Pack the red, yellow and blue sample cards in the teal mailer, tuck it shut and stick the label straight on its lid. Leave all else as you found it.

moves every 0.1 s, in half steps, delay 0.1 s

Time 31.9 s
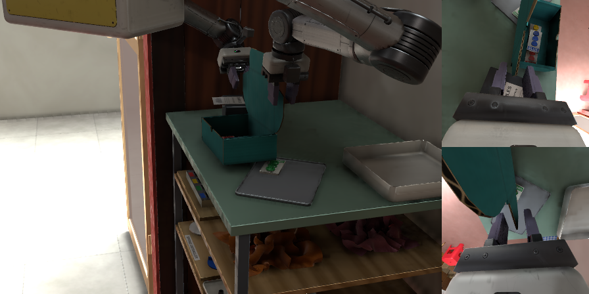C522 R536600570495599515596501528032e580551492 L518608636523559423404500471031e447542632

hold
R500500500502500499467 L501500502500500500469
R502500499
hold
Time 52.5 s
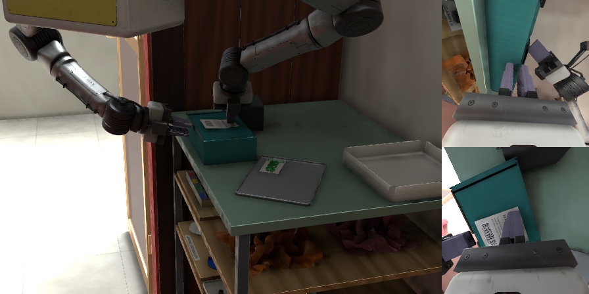C522 R508623610496587549600500508000e570541551 L482628599593526525525403507012e380574625

R487508499 L512514503
R474508494
R460510489
R453510487
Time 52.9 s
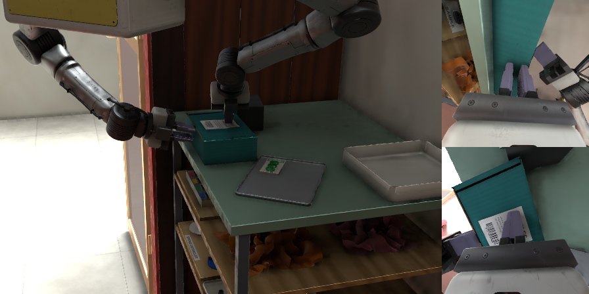C522 R505623609497587550600499508000e568542552 L483630599593526525525403507012e381575624

R451510487
R449510485
R454510484
R452510485
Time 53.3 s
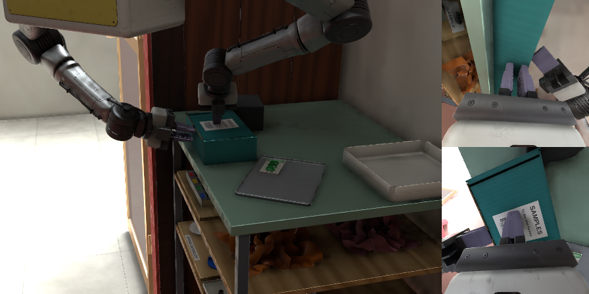C522 R497623607498587550600498508000e564546555 L483630599593526525525403507012e381575624

R452510485 L504500502
R455510486
R467510489
hold
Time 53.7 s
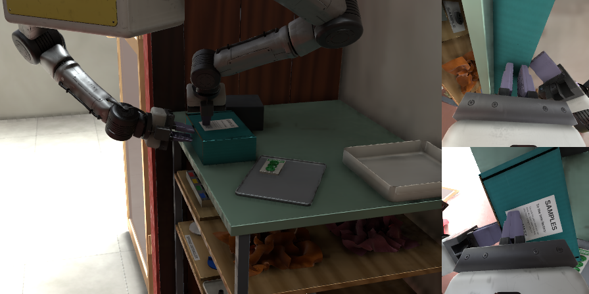C522 R491623605498587550600498508000e561549557 L483630599593526525525403507012e381575624

hold
R492510496
R492508496500500503520 L503500500500500500518
R492498493 L488496497
R496482488500500503540 L468490494500500500540
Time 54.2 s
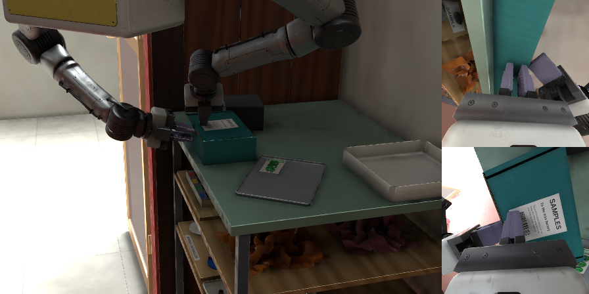C522 R490623605497587550600499508000e561549557 L483630599594525525525403507012e380575624

R506458481501500502540 L445474496500500500540
R516440468501500502540 L434454501500500500540e437462516
R526434454500500500540 L430440509500500500538e431450521
R532434442500500500535 L435434516e430444519
